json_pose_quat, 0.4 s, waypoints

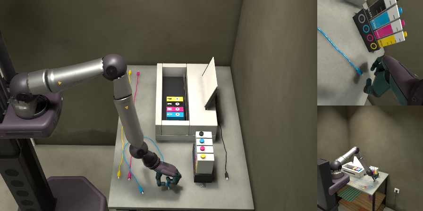R 610 -180 38, 7 -40 -91, 98 18 0, 14, tips 17 26 106, 17 68 108, 6 44 74, -10 40 66, -22 39 59. Base. Camera 556 -1031 1448, 1 69 -73, 100 -1 0
{"arm": {"position": [0.610, -0.180, 0.038], "rotation": [0.160, 0.627, 0.750, -0.135], "gripper": 0.014, "thumb": [0.017, 0.026, 0.106], "index": [0.017, 0.068, 0.108], "middle": [0.006, 0.044, 0.074], "ring": [-0.010, 0.040, 0.066], "little": [-0.022, 0.039, 0.059]}, "base": [0.000, 0.000, 0.000]}

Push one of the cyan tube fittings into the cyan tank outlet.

{"arm": {"position": [0.607, -0.165, 0.006], "rotation": [0.248, 0.609, 0.724, -0.208], "index": [0.017, 0.067, 0.108], "little": [-0.021, 0.039, 0.059]}}
